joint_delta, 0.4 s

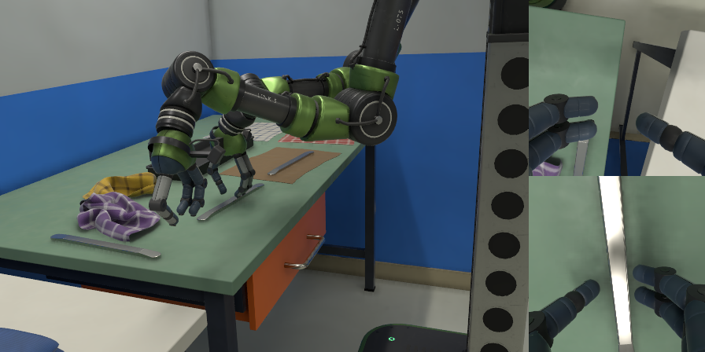R joints -53 29 64 -36 -74 -115, 484 220 833, 0 0 -100, -99 13 0, 31, tips 0 -25 145, 12 23 147, -12 24 146. L joints 42 10 103 -29 -85 -135, 401 582 900, 0 0 -100, -4 100 0, 31, tips 0 24 129, 12 -24 131, -12 -24 131. Torso joints 648. Base. Camera -39 1265 1204, 37 -89 -28, -93 -37 -5

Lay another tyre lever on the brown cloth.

R499501491499507506501t500500501i500501500m500500500 L500500500500500500501t500500500i500500500m500500500 B500500500
